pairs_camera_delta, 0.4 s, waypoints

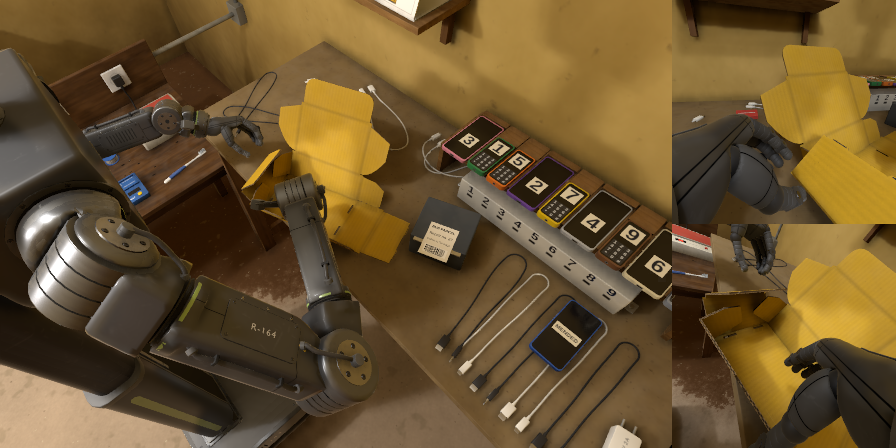R -76 -23 892, -6 58 81, 11 -80 58, 81, tips 13 -11 103, 18 89 104, 3 91 105, -11 90 102, -23 88 86. L -205 -189 1002, 63 71 31, -67 70 -24, 30, tips 13 -18 105, 18 -60 105, 3 -61 106, -10 -61 102, -23 -63 92. Base. Camera 1668, -9 -54 -84

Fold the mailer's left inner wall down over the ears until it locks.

R: position x=+99 y=-3 z=-37 rotation rx=+0.1 ry=+2.7 rz=+5.6 thumb thumb_x=+0 thumb_y=+0 thumb_z=+0 index index_x=+0 index_y=+0 index_z=-1 middle middle_x=+0 middle_y=-1 middle_z=+0 ring ring_x=+0 ring_y=+0 ring_z=+0 little little_x=+0 little_y=+0 little_z=+0 | L: position x=-4 y=-5 z=-27 rotation rx=+2.4 ry=-2.9 rz=+20.6 grip=-1 thumb thumb_x=+0 thumb_y=+0 thumb_z=+0 index index_x=+0 index_y=+0 index_z=+0 middle middle_x=+0 middle_y=+0 middle_z=+0 ring ring_x=+0 ring_y=+0 ring_z=+0 little little_x=+0 little_y=+0 little_z=+0
